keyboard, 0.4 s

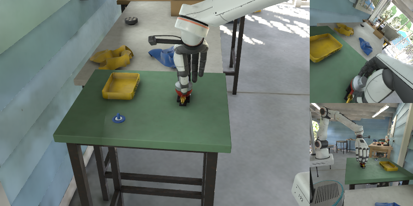R 76 538 955, 2 100 -1, 2 1 100, 50, tips 22 31 177, 29 103 178, 5 101 178, -18 98 173, -39 101 155. Camera 1458, -2 54 84, 100 4 0

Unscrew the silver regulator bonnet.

> s2 q26 x15 thumb -1 0 -1
